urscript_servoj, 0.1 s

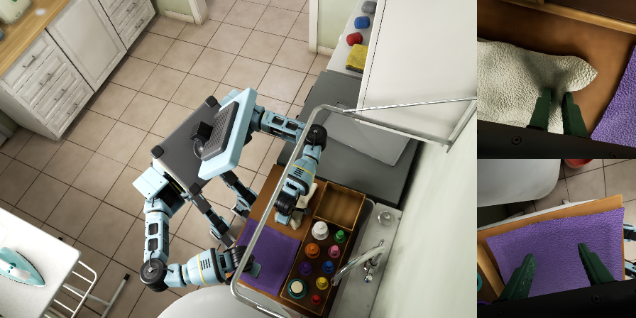R joints 133 44 -96 103 -81 91 -48, 515 -219 94, 0 0 -100, -96 -27 0, 60. L joints 120 22 -89 101 90 -95 97, 475 65 39, -1 7 -100, 29 -95 -7, 17. Torso joints 360. Base. Camera 879 -318 1596, -43 25 -87, 72 68 -16
servoj([2.3135, 0.7763, -1.6709, 1.7898, -1.4125, 1.5815, -0.8408]) # right
rq_move(115) # right
servoj([2.1007, 0.3797, -1.5538, 1.7673, 1.5731, -1.6560, 1.6873]) # left
rq_move(216) # left
set_torso([0.360])
set_base([0.000, 0.000, 0.0000])

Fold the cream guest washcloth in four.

servoj([2.3137, 0.7749, -1.6709, 1.7883, -1.4123, 1.5819, -0.8408]) # right
servoj([2.0991, 0.3808, -1.5612, 1.7652, 1.5756, -1.6670, 1.6844]) # left
rq_move(227) # left
